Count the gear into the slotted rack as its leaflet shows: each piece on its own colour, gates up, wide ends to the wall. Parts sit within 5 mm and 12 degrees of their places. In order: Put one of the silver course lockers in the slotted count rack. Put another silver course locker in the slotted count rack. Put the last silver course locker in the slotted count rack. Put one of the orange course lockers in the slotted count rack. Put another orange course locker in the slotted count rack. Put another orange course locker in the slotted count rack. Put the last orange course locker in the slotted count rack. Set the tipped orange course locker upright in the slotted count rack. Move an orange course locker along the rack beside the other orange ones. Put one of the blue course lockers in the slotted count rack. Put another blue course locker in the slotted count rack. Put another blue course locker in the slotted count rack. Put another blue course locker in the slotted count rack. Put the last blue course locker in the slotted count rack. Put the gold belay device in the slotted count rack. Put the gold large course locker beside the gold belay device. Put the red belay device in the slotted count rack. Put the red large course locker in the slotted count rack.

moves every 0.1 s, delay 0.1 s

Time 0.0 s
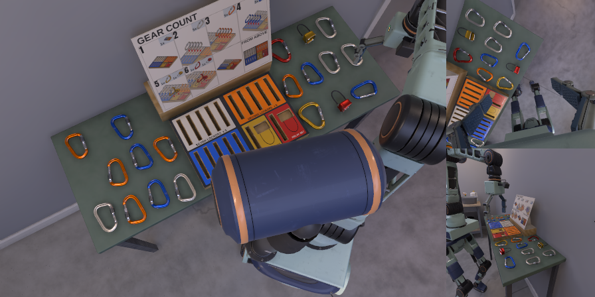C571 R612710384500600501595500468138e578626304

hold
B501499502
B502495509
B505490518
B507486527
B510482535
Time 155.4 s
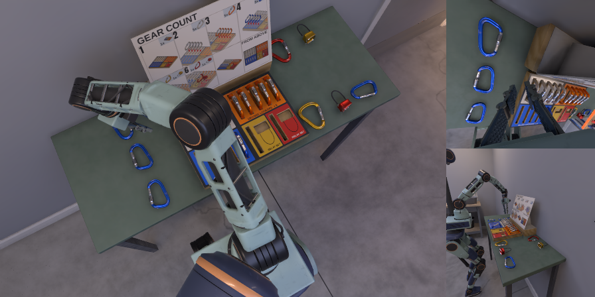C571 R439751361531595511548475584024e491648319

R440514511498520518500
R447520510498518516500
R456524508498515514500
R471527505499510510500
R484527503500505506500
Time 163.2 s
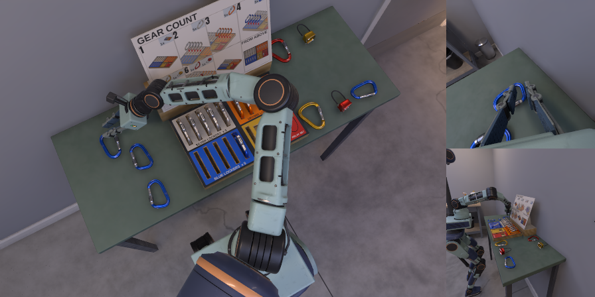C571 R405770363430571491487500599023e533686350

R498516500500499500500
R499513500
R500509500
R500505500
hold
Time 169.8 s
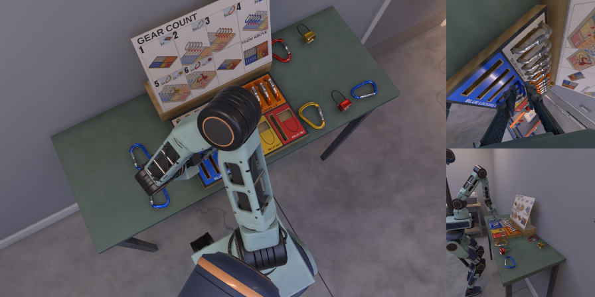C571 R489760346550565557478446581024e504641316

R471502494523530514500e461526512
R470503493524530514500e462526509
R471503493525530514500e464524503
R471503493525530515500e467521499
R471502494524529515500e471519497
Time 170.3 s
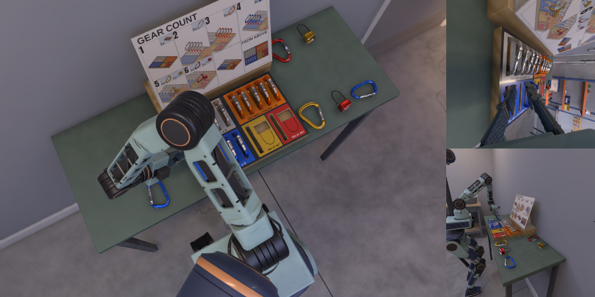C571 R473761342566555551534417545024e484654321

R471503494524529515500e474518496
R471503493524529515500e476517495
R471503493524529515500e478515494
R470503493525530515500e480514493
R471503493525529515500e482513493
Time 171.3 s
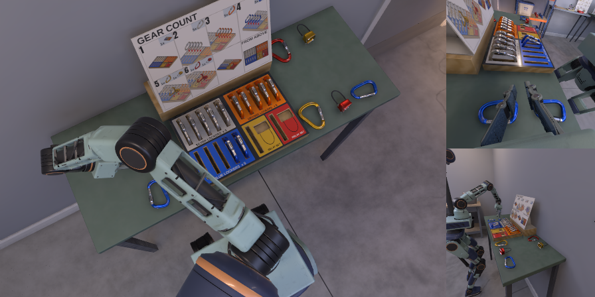C571 R440764335575563519547469418024e460670314

R477506495519523512500e486499478
R482507496515517509500e488498479
R490509498509510506500e491500486
R496510499504504503500e494502492
R499506500
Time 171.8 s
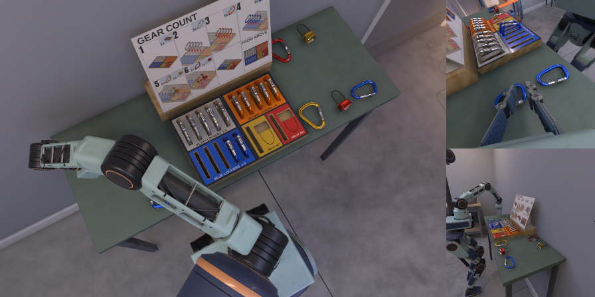C571 R430768332570571513519499402024e453671305

hold
hold
hold
R502504500
R503509500
R503513500
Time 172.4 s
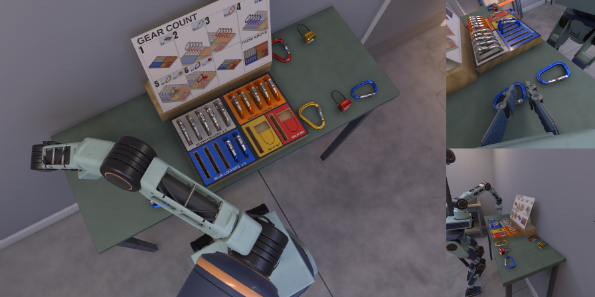C571 R431770332569571513519500402024e453672304

R503515500
R502512499
R501508500
R500504500500500500500
hold
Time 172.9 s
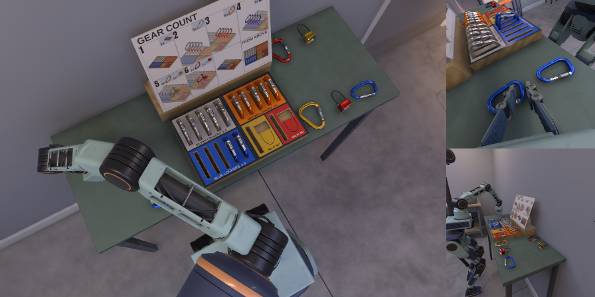C571 R432776332569571513519500402024e452674305

hold
R500500500500500500476
hold
hold
hold
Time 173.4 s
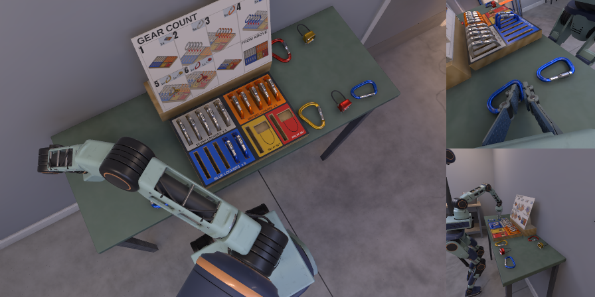C571 R432776332569571513519500402009e451675305

hold
hold
hold
hold
R499494500
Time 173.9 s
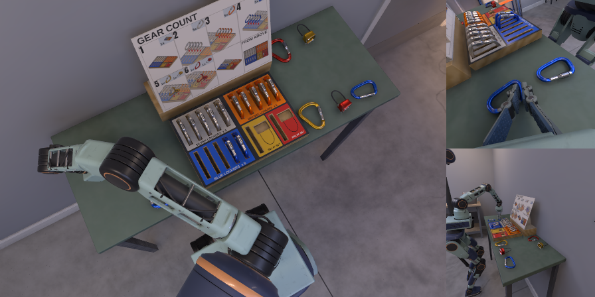C571 R432776332569571513519500402008e451675305

R500485500
R503472501497497498500
R508463502493492496500
R516461504487484492500
R524465506481476488500e516481505
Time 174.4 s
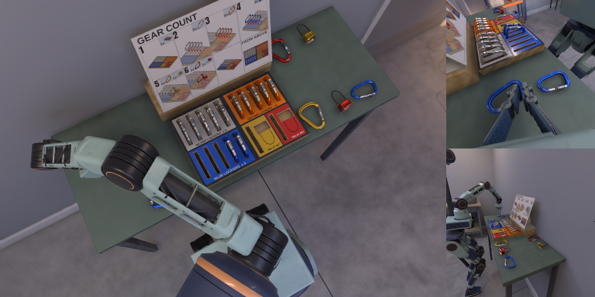C571 R434763333571569515528492404008e455668304

R527473507477472485500
R528481508476471484500
R527488507476471485500
R528491507475470485500
R528494508476470485500
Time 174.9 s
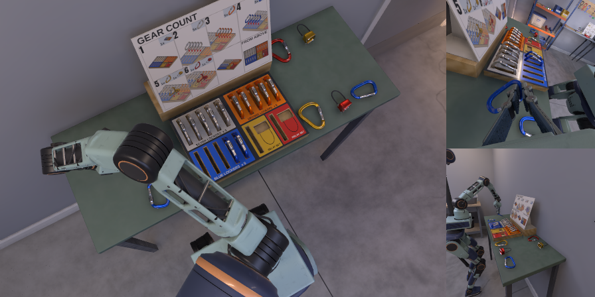C571 R449751337577558527562444445008e463659306

R527496508476470485500
R528497507476470485500e520485505
R528499507475471485500
R527500507475471486500
R527500507476471486500
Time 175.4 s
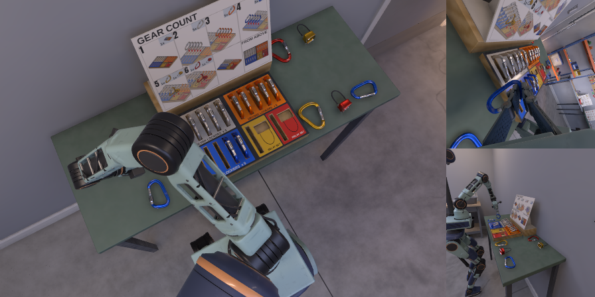C571 R465750341571554545554417514008e474650307

R528500506476470485500
R527502507476471485500
R527503507476471486500
R527504506475471486500e534482494
R527505506476471486500
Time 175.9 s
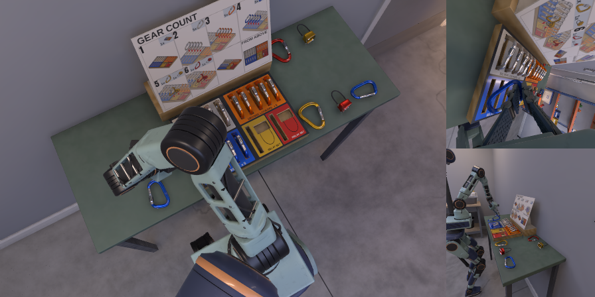C571 R480751345557560556506429570008e489639305

R525507506478473486500
R521509504481477488500
R516511503486483491500
R509511502492490495500
R503509501496496498500
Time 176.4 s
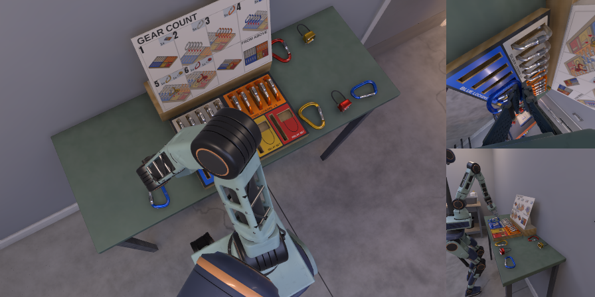C571 R492756348547568556461459582008e503633301

R501505500
hold
hold
R500500500
R500501500
R499505500501500501500
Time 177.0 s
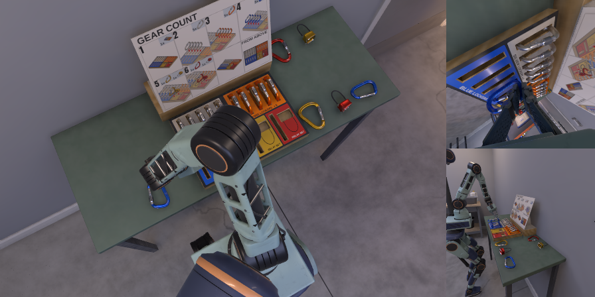C571 R492758348546569555459461583008e503634303

R499508500
R499511500
R499512500
R500512499
R500511499
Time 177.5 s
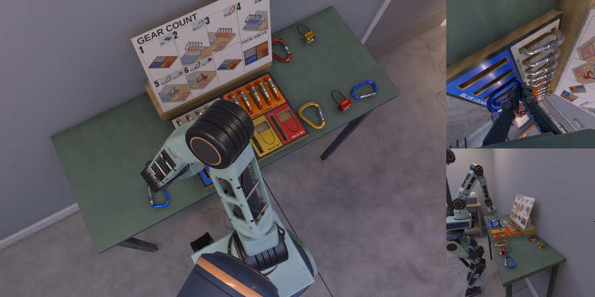C571 R491763348546569556459460582008e500637307

R500509500
R500507500500500501500
R500504500
hold
R500500500
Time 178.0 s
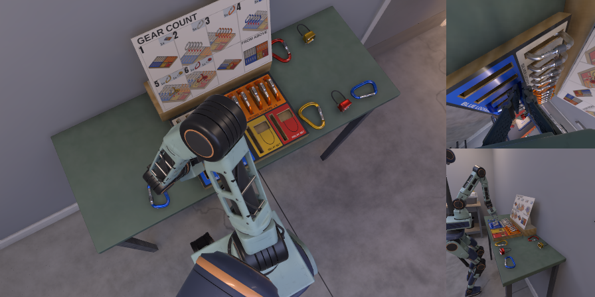C571 R492767348545569556460460582008e497640311

hold
R500500500500500500511
hold
hold
hold
R499500499
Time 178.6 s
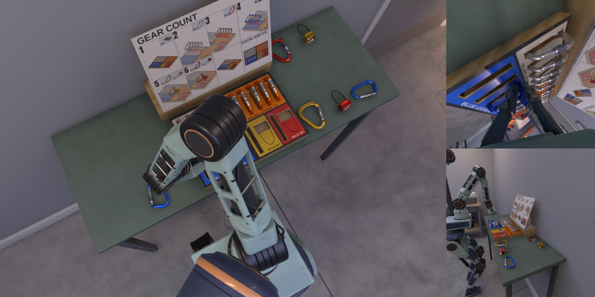C571 R491767348545569556460460582018e497639311

R495497497
R491494494
Re494497491
R498498499e490496487
Re489495483
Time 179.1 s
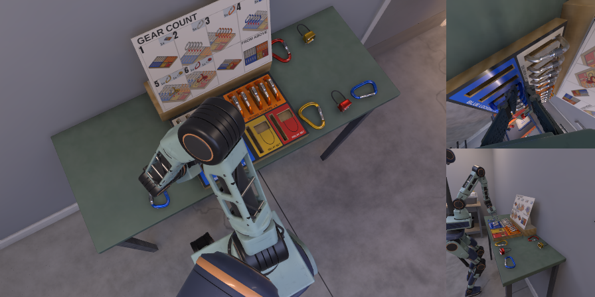C571 R489766346545569556460460582019e496638309

R500500500e488496483
Re488497483
R500500500500500499500e489497484
R498497498500500499505e493497484
R491489494500500500500e500494484
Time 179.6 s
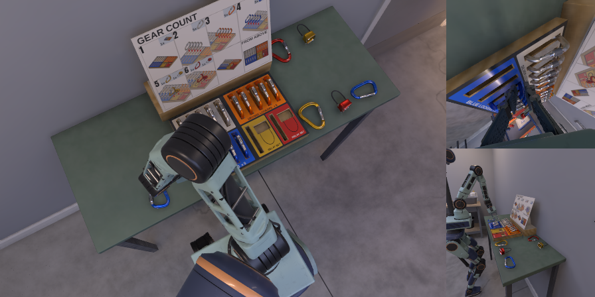C571 R489766346545569556459460582019e490636300

R489478492
R496465496500501501500
R508454503501503503500
R522448509502505506500
R534450513503508509500
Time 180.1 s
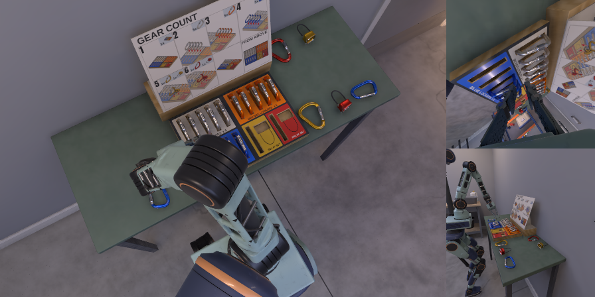C571 R487751344545570556462458583024e500628286

R545459517505511512500
R552469521505513515500
R556478522505514516500
R559484522506514516500
R559489522506514517500
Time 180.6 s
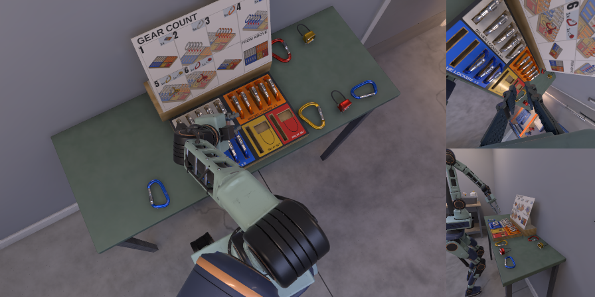C571 R512730354537576553491446584024e524623259

R560493523506515517500
R561497524506515517500
R560499524506515517500
R557500523506514516500
R553500521506513514500
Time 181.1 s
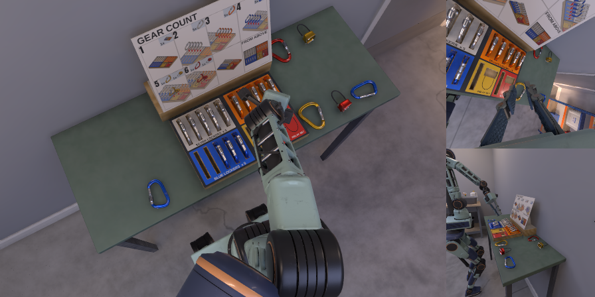C571 R545727366524581553533442574024e529623255

R540500516504510510500
R528500511503507507500
R522500509502506505500
R522501508502506505500
R522502508502505506500
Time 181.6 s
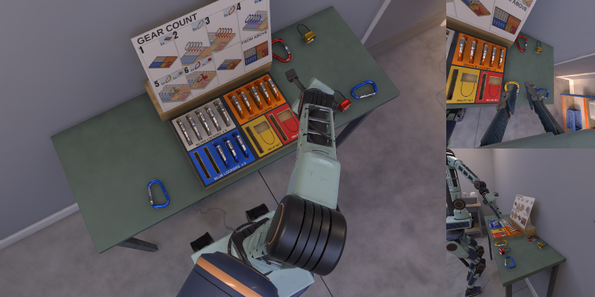C571 R565726374517582555556446563024e530623265

R522501508502505506500
R523500509502506506500
R524500511503506507500e481505538
R525500511503506507500
R525500511503506507500
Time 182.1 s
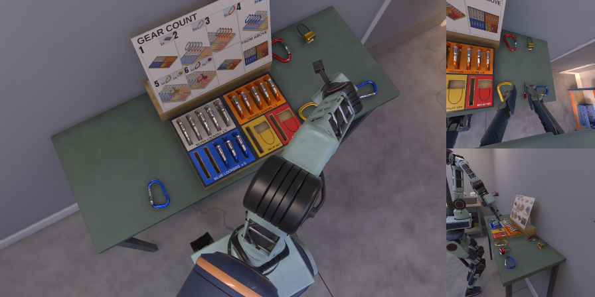C571 R578727379513581557569452554024e522624281

R530501512503507509500
R545504518504511513500
R556507523506514516500
R560511523506515517500e537534558
R560515522506515517500e545539551
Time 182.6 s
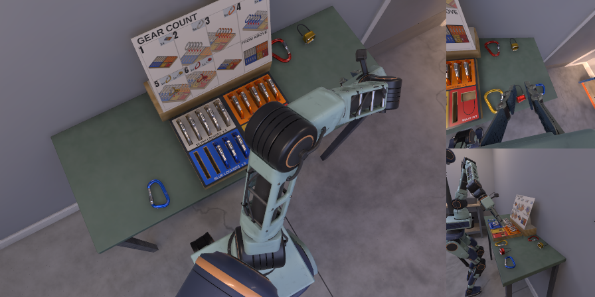C571 R599728388506579561586465538024e527633307

R557522522507514517500e550541539
R554529521507514516500
R549538519506512514500
R539545516505510511500
R528550511503508507500
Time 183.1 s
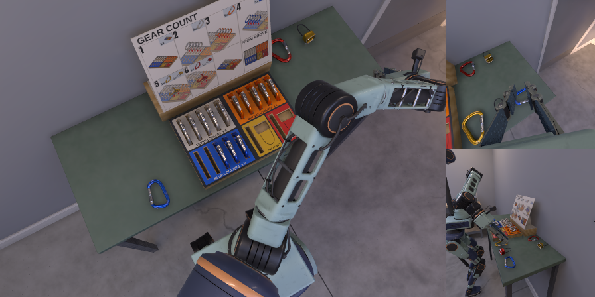C571 R630742399497574568599492513024e555657328

R516548506502505504500
R506542503e513525509
R502532501501502500500e505518508
R499521501
R499512500
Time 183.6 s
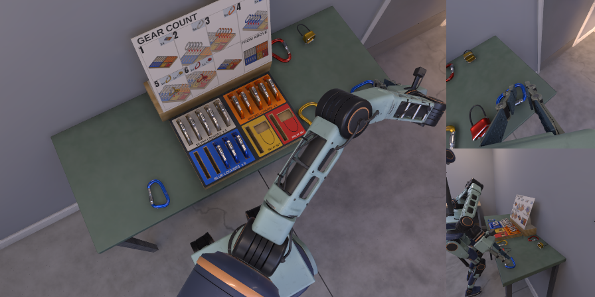C571 R639765403496571571600500505024e567674333

R500504500
hold
hold
R500503502
R500508503499499500500
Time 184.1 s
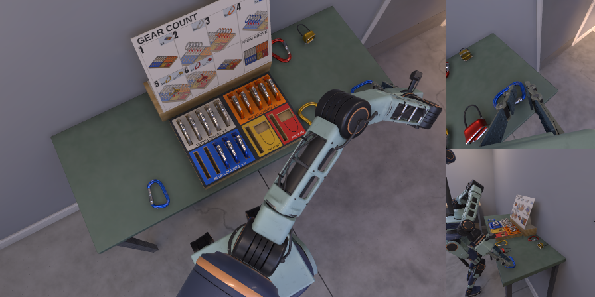C571 R639768403497571571600500504024e568675333

R501512504
R501514504500499500500
R500512502
R500508501
hold
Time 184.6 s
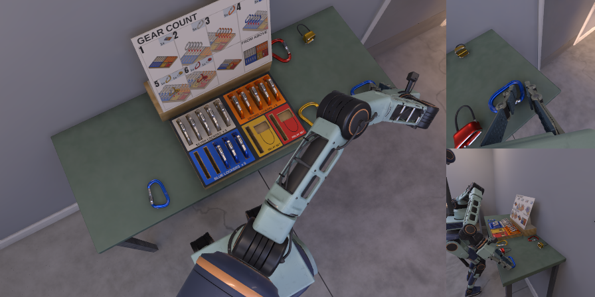C571 R639774405496571570600500506024e570680334

R500501500
R500500499500500500476
hold
R500500500
hold
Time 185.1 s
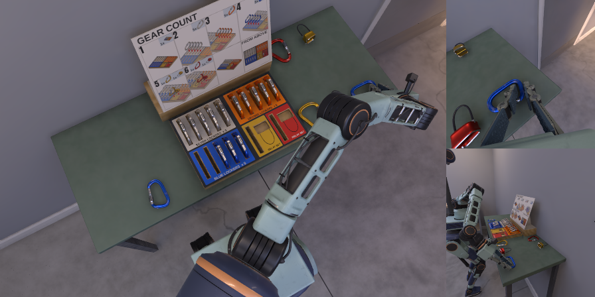C571 R639775404496571570600500506014e570680334

hold
hold
hold
hold
R500494500
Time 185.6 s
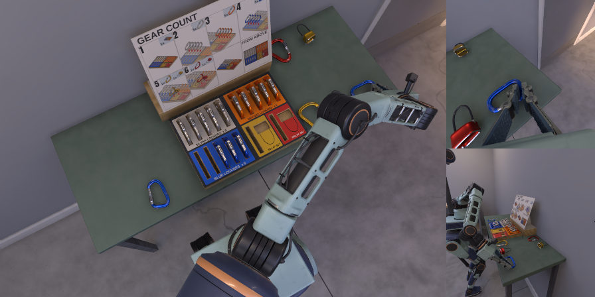C571 R639775405496571570600500506008e570680334

R500485500
R499472500500500499500
R497461499500499499500
R491450497499497498500e481470494
R484444494498496496500e472463492
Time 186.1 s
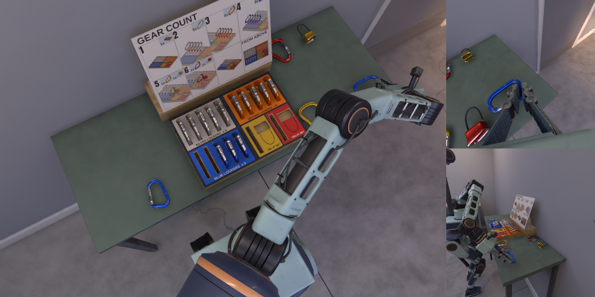C571 R638764404497571570600499506008e567673333

R473444490497494493500e464457489
R465451486496492490500e458457485
R457460484495489488500e454457480
R451468481495488486500e452459474
R446474479494487485500e450460467
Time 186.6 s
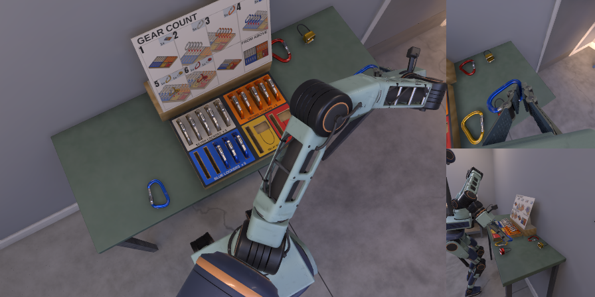C571 R623737398500575566597484519008e546650325

R444481478494486485500e453463460
R444487478494486484500e458466453
R443491477493486484500
R447495479494487485500
R455499482495489487500e494481444
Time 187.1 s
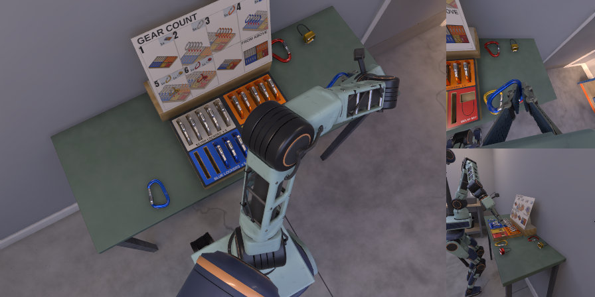C571 R592727386509580559580459543008e522630301

R461500484495490489500e507486447
R468499487496492491500e513491456
R475499491497494493500e516495465
R477500493497494494500
R477500492498494494500
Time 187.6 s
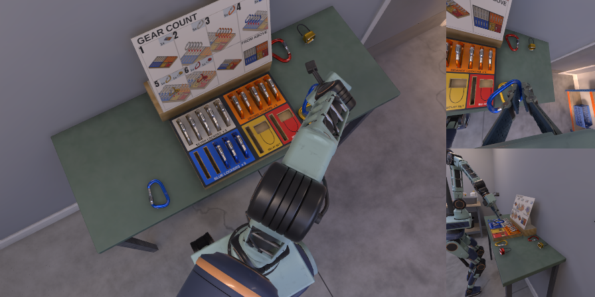C571 R572727378516582555563449558008e525623274

R475499490498494493500
R471499488497493492500
R464499486496492490500
R459500484496491488500
R453501481495489487500
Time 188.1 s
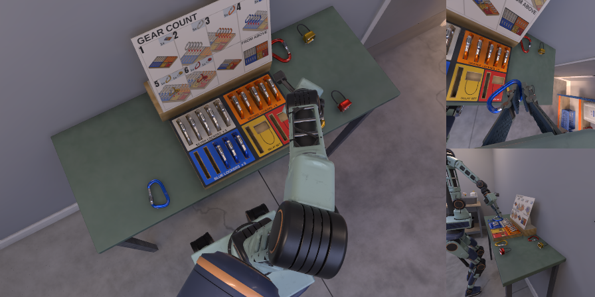C571 R557727372521582553547443568008e530623261

R446501479494487485500
R442501477494486483500
R441503477494486483500
R441506477494486484500
R442509478494486484500
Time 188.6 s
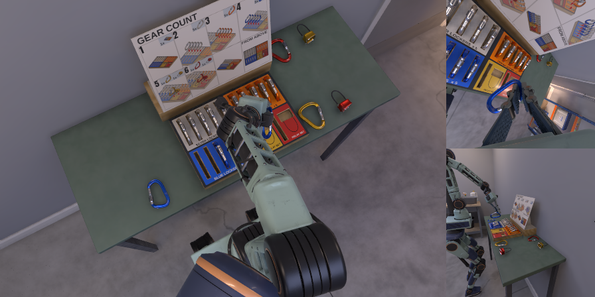C571 R528727360534578552511441580008e528623255

R443513478493486484500
R444517478493487484500
R445525479494488485500
R450532480494489486500
R462538484495491489500
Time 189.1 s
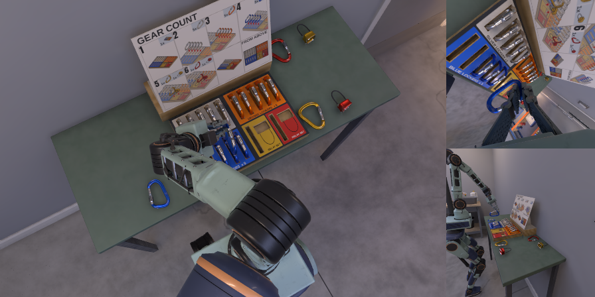C571 R497735349544571555474452584008e515623272

R473541489496493493500
R485538494497496497500
R494531497499498499500
R499522498
R500513499
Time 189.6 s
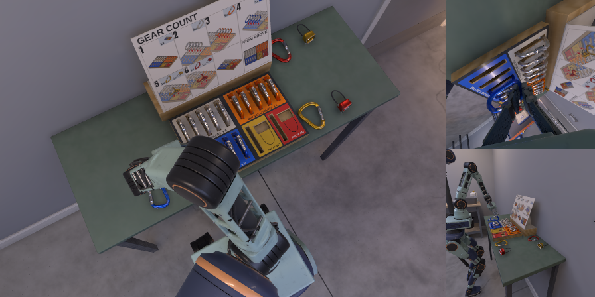C571 R484754344548568556459461582008e493631290

R500506499
R500502499499500500500
R500500500
hold
R500500500
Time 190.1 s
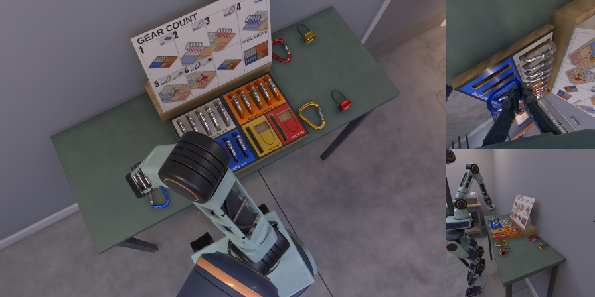C571 R484758343547569556459461583008e490633291

R499504500
R499509500501500501500
R499511500
R500511500
R500512500
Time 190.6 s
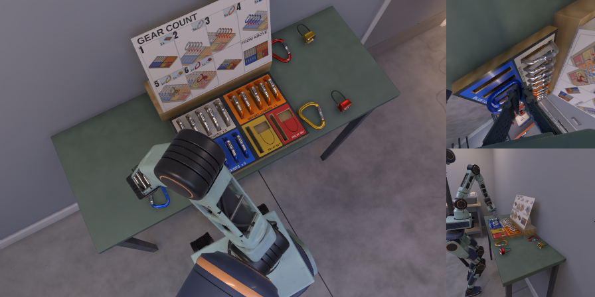C571 R484761343547568556460460582008e488635293

R500512500
R500510500
R500507500
hold
hold
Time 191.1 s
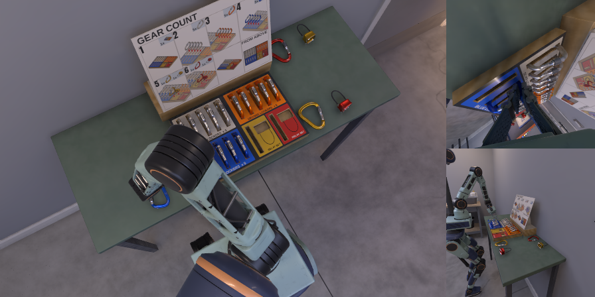C571 R484767344547568556460460582008e483638296

R500500500
hold
R500500500500501500511
hold
hold
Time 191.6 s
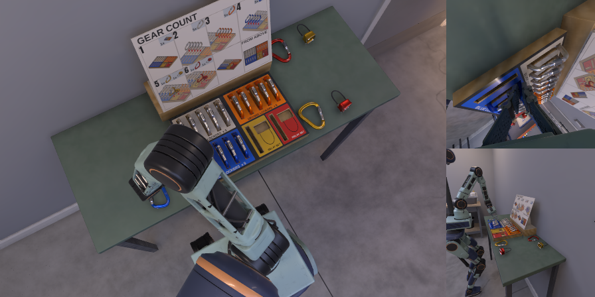C571 R484767343547568556460460583012e483638297

hold
R499500499
R495497496
R491493493500500500505
R488488490
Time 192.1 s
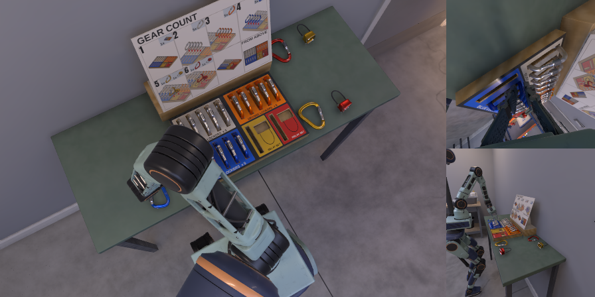C571 R482766342547568556460460583019e483638296

R487485488499499500500
R490487490497496498500
R493490493493491496500
R491496491486483493500
R488500486480477489500
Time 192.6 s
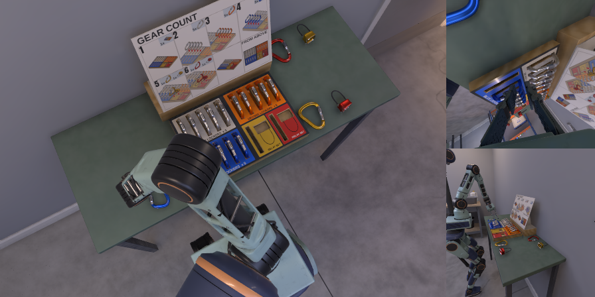C571 R476760337544571555450468581024e487634291

R485502483476472487500
R484504483474470487500
R485503483474470487500
R485503483474470487500
R484503482474470487500e504504515
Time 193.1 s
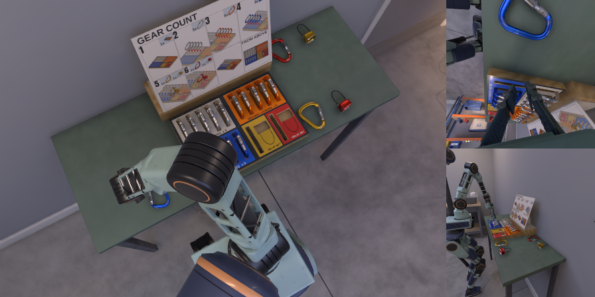C571 R468761328537584540413516546024e493631291

R484504482474469487500
R485503483474470487500
R485503482474470487500
R485503483474470487500
R486503483474470487500
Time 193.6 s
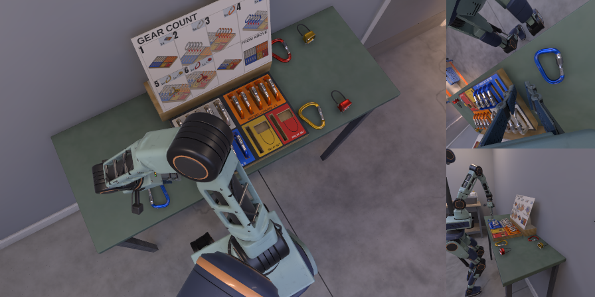C571 R460762318541589519414545476024e492636301

R486503483474470488500
R485503482474469487500
R485503482475470487500
R486503483475470487500
R486502483475470487500
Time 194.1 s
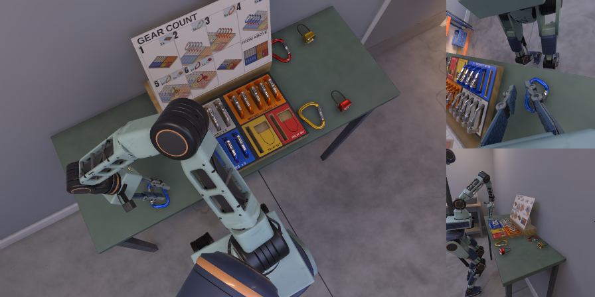C571 R451764308557582504457534416024e482650315

R486503484476472488500
R488505486479476490500
R491508489484481492500
R495509494491488495500
R498509497496495498500
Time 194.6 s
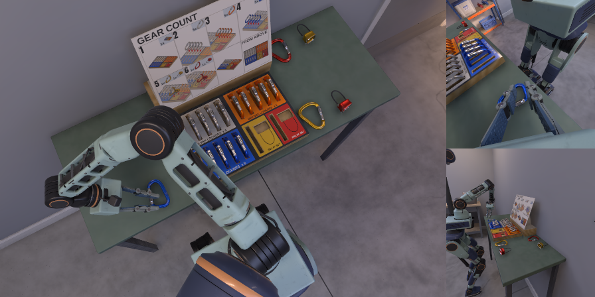C571 R445766301570571503503502400024e467668320

R500506500499499500500
hold
hold
hold
R502504499
R503509499
